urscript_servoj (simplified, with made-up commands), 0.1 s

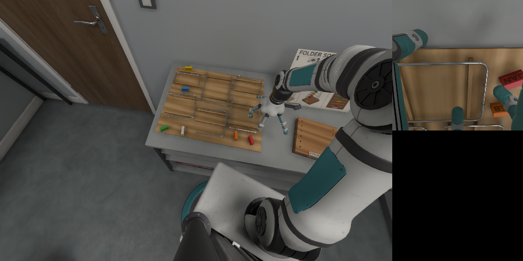R joints -16 22 119 -3 40 -124, 498 117 83, 0 -4 -100, -79 61 -3, 107, tips 0 -66 147, 112 -37 129, 35 48 147, -35 48 147, -112 -37 129. Torso joints 641. Base. Camera -5 217 765, 37 21 -90, 49 -87 0
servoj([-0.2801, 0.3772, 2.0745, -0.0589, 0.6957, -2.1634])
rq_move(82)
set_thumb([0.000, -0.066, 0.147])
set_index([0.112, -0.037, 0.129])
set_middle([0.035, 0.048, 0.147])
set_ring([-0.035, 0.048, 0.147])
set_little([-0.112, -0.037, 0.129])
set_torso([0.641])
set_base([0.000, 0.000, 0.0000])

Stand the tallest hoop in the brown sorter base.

servoj([-0.4126, 0.4159, 2.0164, -0.0553, 0.6946, -2.2914])
rq_move(111)
set_thumb([0.000, -0.058, 0.147])
set_middle([0.028, 0.039, 0.147])
set_ring([-0.028, 0.039, 0.147])
set_little([-0.112, -0.036, 0.129])
set_base([0.000, 0.000, 0.0001])
